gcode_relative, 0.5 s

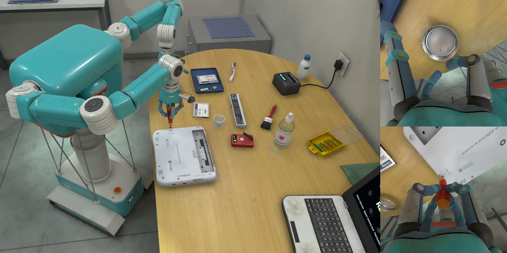R 478 16 878, -2 -1 -100, -73 -69 2, 17, tips 0 -16 121, 14 0 122, 0 14 122, -16 0 122. L 312 288 838, 0 0 -100, 58 -82 0, 17, tips 0 15 111, 93 0 111, 0 -15 112, -96 0 108. Base. Camera 921 -764 1674, -30 65 -69, 90 44 3

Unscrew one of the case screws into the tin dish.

T1 G91 G1 X-0.7 Y0.2 Z4.8 A-0.3 B0.1 C-39.2 S1.9
T1 M100 (thumb) 0.0 -3.6 4.0
T1 M100 (index) 5.0 0.5 7.5
T1 M100 (middle) 1.5 4.0 7.1
T1 M100 (ring) -5.0 1.5 7.5
T2 G91 G1 X0.0 Y0.0 Z0.0 A0.0 B0.0 C0.0 S16.5
